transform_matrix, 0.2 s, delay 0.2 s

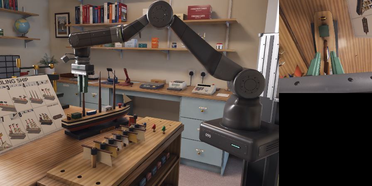R 554 -503 217, 0 0 -100, 29 -96 0, 22. Base. Camera 927 534 403, -55 -82 -18, -83 55 3
matrix: 0.958 0.285 -0.002 0.554 0.285 -0.958 -0.003 -0.503 -0.003 0.003 -1.000 0.217; gripper: 0.022
base: 0.000 0.000 0.000

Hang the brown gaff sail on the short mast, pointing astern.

matrix: 0.950 0.310 -0.019 0.543 0.310 -0.951 -0.011 -0.498 -0.022 0.005 -1.000 0.285; gripper: 0.034
